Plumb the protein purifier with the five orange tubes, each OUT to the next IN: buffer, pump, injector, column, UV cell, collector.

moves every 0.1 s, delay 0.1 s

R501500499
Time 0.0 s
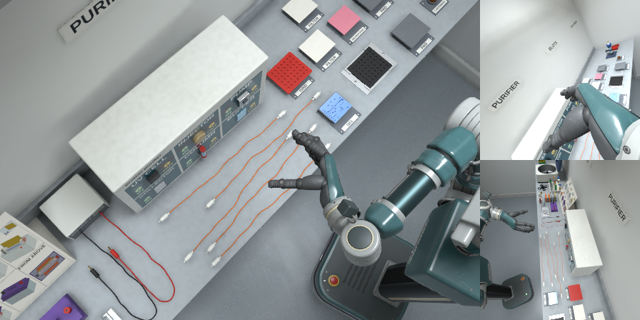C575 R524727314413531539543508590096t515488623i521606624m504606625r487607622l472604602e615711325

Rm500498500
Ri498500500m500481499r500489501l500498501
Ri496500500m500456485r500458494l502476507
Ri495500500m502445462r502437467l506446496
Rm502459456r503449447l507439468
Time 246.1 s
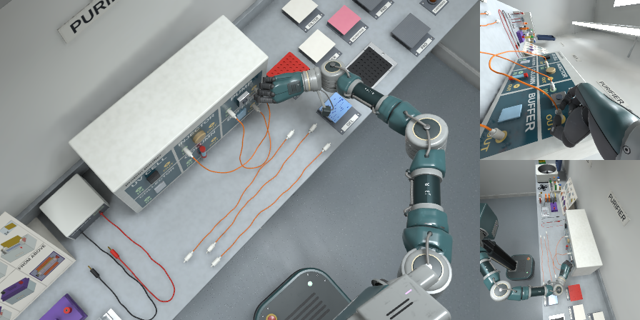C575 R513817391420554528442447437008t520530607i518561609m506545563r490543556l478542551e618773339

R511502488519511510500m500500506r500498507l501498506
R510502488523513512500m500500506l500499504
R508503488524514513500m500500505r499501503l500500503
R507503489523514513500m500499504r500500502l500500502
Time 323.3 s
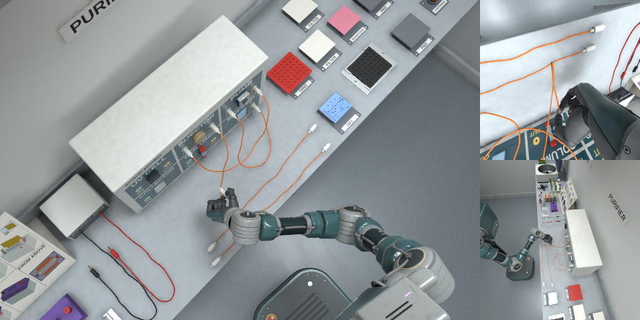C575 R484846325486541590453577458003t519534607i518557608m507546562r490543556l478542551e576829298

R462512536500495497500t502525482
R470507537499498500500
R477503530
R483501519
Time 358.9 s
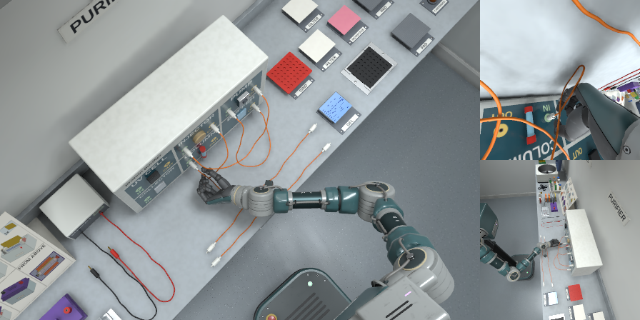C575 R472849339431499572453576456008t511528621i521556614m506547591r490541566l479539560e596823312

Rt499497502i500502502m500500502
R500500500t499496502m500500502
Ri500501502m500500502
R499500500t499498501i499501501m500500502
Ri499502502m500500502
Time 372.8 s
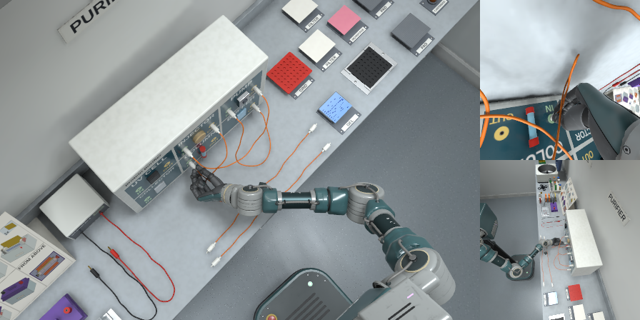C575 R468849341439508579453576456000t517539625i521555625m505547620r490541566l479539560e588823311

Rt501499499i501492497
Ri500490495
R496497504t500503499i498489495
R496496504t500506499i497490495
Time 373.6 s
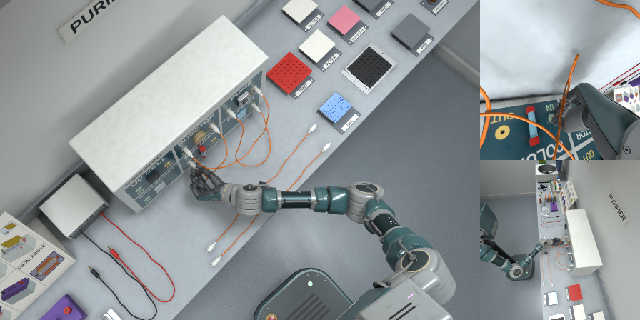C575 R469849342439508579453576456002t515535626i520551623m504553623r490541566l479539560e588822311

Rt501510496i503501502
Rt501514494
Rt501515493i503500501
Rt500514494i500496499
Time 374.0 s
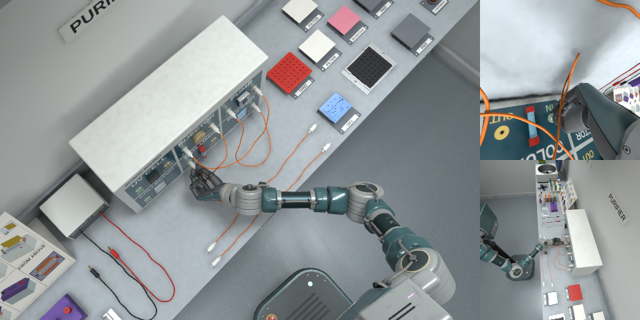C575 R468849341439508579453576456000t516540624i523555626m504553623r490541566l479539560e588822311

R494497505t499511496i497493497
hold
hold
Rt498497502
R494495504t497494503
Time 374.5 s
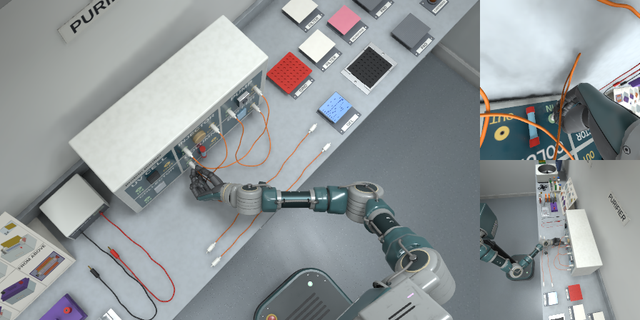C575 R468849342439509579453576455000t515542623i522556626m504552623r490541566l479539560e588822311

R494494505t497493503m500499501
Rt498495503m501499501
R495496507t499500501i499497498
Rt501508499m501500500
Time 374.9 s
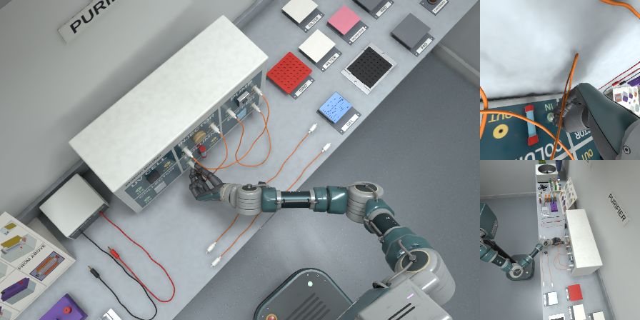C575 R468848341439508579453576455004t512532627i521551624m504552624r490541566l479539560e587822312

hold
Rt501506497m499500499
Rt500500497
Rt500497497m498499498
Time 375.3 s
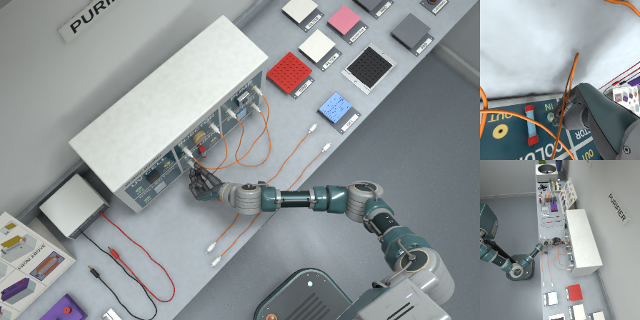C575 R468848341439509579453576455005t512533626i521552623m504553624r490541566l479539560e587822312

Rt502505495m499499498
R496495505t504514493
Rt506522494m501500501
Rt505521496
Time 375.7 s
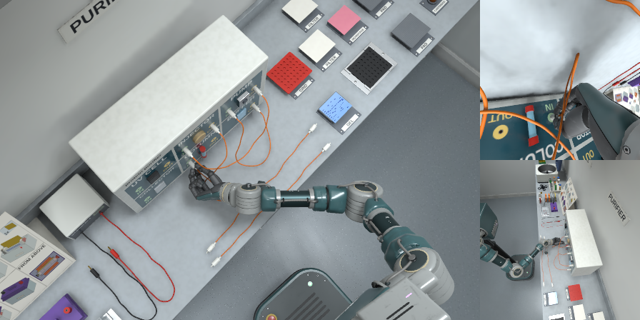C575 R468848342439509579453576455002t513534622i521551623m503551622r490541566l479539560e587822312

Rt504516497i500495498m501500502
Rt503513497i499493497m502499501
R494499506t502511497i499491497m502497500
R494499507t504516494i499494498m501496499
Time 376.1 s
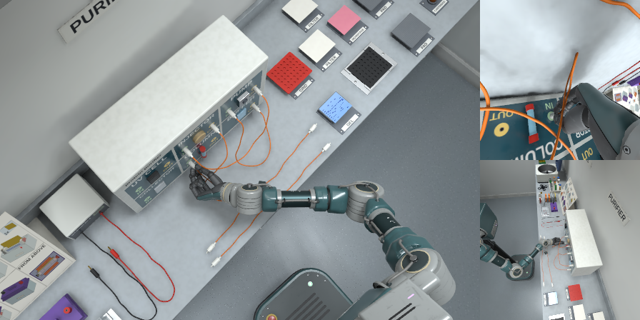C575 R468847341439508579453576455000t515540623i521555624m505553625r490541566l479539560e588822312

R494500508
R493500509
R492500509
R492499510
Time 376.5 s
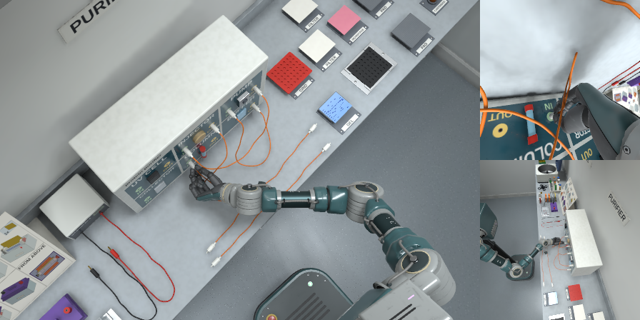C575 R468848341439508579453576455000t517541623i522556625m505553625r490541566l479539560e587822312

hold
hold
hold
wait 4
R500498499t499478502i495523502m501486473
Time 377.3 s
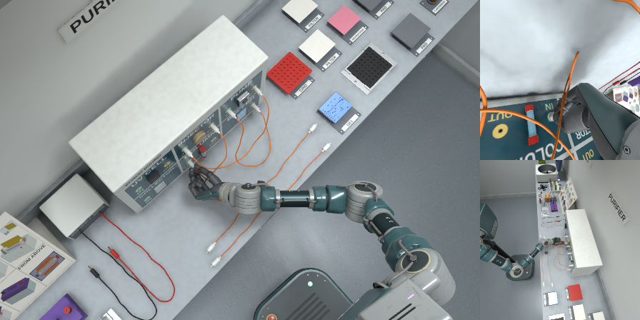C575 R467848342439508579453576455000t517541623i522556625m505553625r490541566l479539560e587822312

R508496489t498475501i494522501m501491450r500500497l501500498
R516493472t498476502i495518501m501497456
R526488457500501501500t499490500i498504499r500500497l501500497
R535483451499504503500t500484499i499512496r500500502l500500501
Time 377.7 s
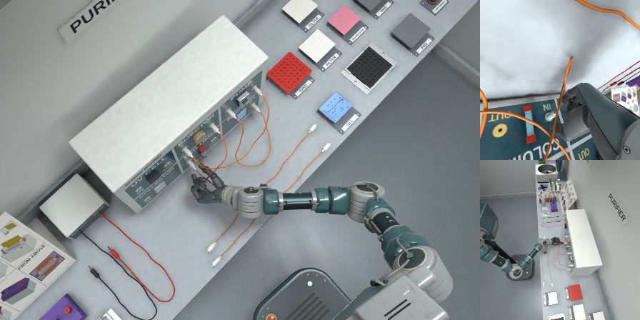C575 R470847337439508579453576456024t515520625i516576626m506542579r490541564l479539558e591824310

R542482456497508505500t500490494i499506487l500500502
R548483472494514508500t501498487i500499483e536518468
R553485489492520511500t501506483i501493486r500500501e539516464
R553489506492523513500t501508487i501491493
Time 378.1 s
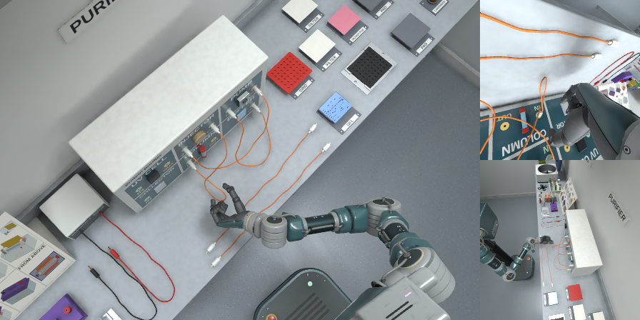C575 R492839320451509587440568459034t516512616i516578611m506544574r490541566l479539559e609832296

R549492519491525514500t501511493i501491498
R546494526491525514500t500510498i500495500
R545495528491525514500t500504500i500496501
R543496530491525514500i500498500
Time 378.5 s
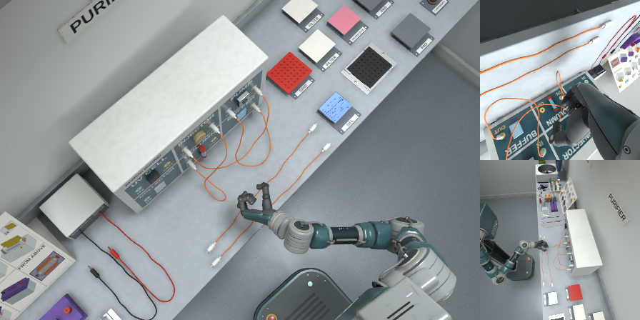C575 R511836328477514596418551473019t517522606i517570607m506543574r490540566l479539559e619834288

R541498532491525514500t500499500
R538500535491525514500t500502500
R535502537491525514500t500502499i500497499
R533504538491525514500t500505498i501493498m500500497r500500497l500501498
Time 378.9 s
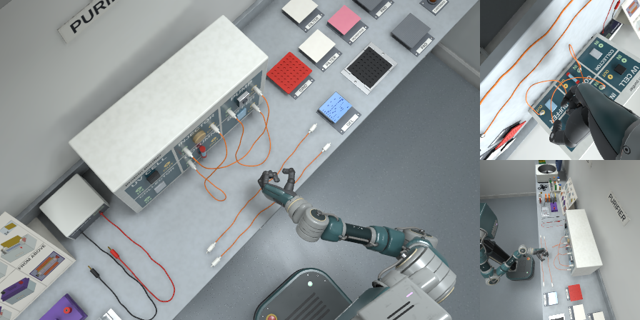C575 R531836342509527596404530500017t517524607i517568608m506543574r490540566l479539559e626835280

R533504539491524514500t500501500i500499500m501500500r500499500l500501500
R534506540491524513500i500502501m500500501r500500501l500500501
R534508541491524513500t500499501
R533514543491524514500
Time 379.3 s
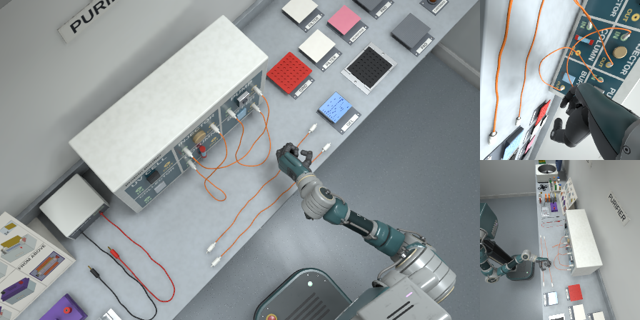C575 R547839359534544583406512532013t517526606i517566607m507543574r490540565l479539559e623836277

R531520544492523513500
R524527538494518510500
R515532529496512507500
R506530517
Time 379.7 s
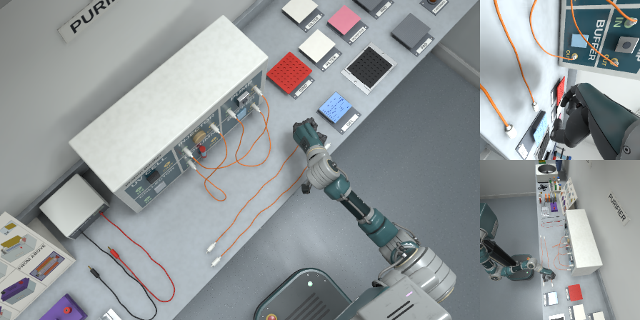C575 R561850379549563561422501562014t517526606i518567608m506543574r490540566l479539560e614838280

R500523507
R498512502500500500500
hold
hold
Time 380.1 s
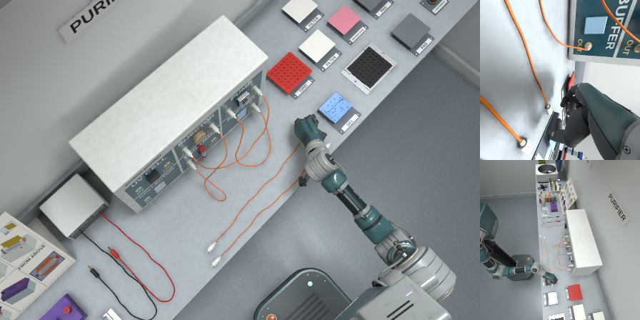C575 R562859382549564558424500565014t517526606i518567608m506543574r490540566l479539560e613838280

R500499498
hold
hold
hold
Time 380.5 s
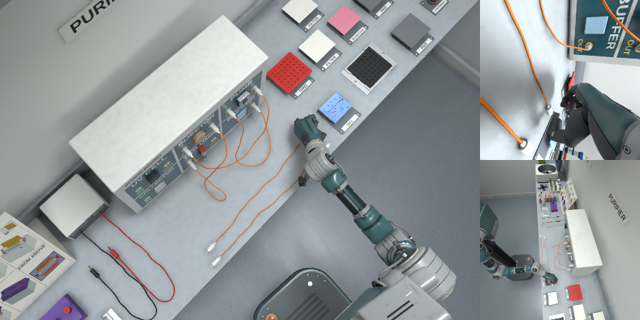C575 R562859382549564559423500564014t517526606i518567608m506543574r490540566l479539560e613838280

hold
hold
R499499499
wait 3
R500507499
R500515500500500501500
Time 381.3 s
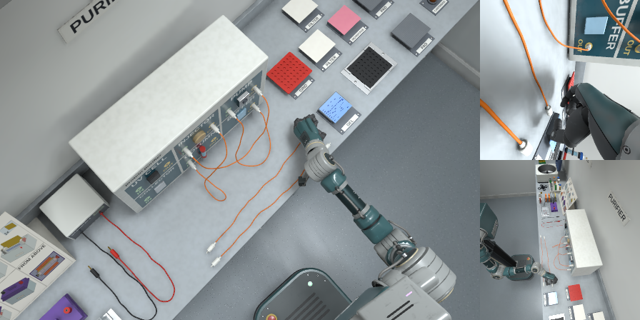C575 R561859382549564559423500564014t517526606i518567608m506543574r490540566l479539560e613838280

R500517499
R499513499
R499507498
hold
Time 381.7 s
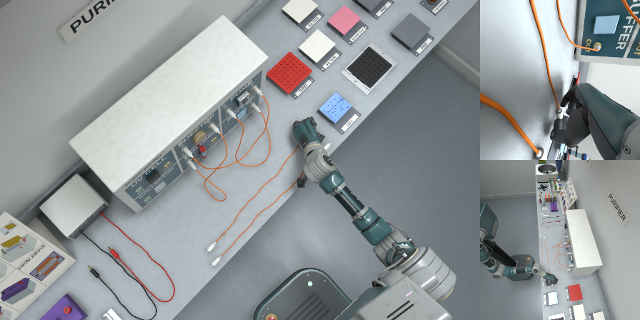C575 R561866383549565559423499564014t517526606i518567608m506543574r490540566l479539560e612838278

hold
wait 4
R500500499t501505500i500495500
hold
R500500499i501495500
